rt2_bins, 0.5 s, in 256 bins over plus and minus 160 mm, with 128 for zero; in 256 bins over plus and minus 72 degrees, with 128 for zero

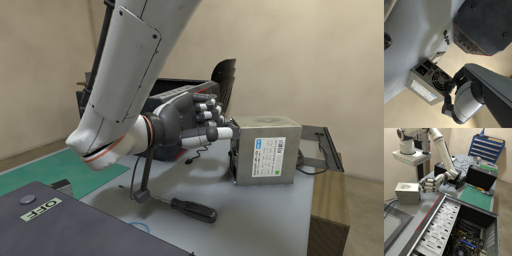R 422 461 145, 51 -86 0, 86 51 -8, 0, tips 23 54 155, 27 77 157, 9 63 95, -13 58 85, -31 58 76. Camera -50 318 314, 82 46 -33, 49 -87 -1

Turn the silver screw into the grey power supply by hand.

0 128 128 126 76 199 109 244 128 122 128 127 135 128 127 127 134 128 127 133 129 127 133
